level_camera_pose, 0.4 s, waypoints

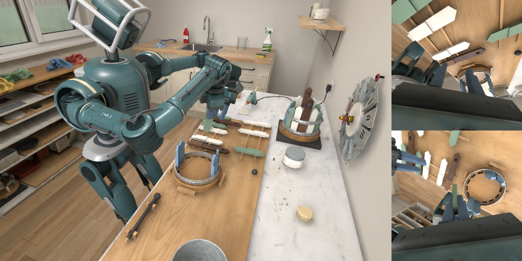R 58 385 738, -4 94 33, 24 33 -91, 7. L 115 488 925, -27 91 -32, 52 -14 -84, 43. Base. Camera 1501, 1 53 85, 100 -2 0
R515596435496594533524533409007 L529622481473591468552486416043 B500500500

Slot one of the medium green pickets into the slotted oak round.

R492594420494599509583510446000 L526634507491599495486493401043
